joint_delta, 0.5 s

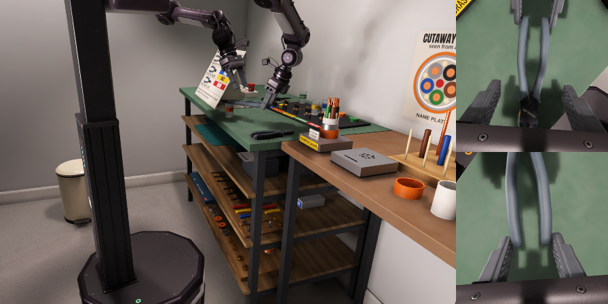R joints 66 26 -95 55 -64 17 0, 510 -129 924, -20 38 -90, 88 47 0, 44. L joints 55 30 -82 97 -54 -28 76, 453 -23 991, 20 -38 -90, -89 -46 0, 70. Torso joints 928. Base. Camera -269 -1113 1187, 49 80 -35, 86 -52 2

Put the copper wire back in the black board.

R500500500499500501500496 L375694499621824606287500
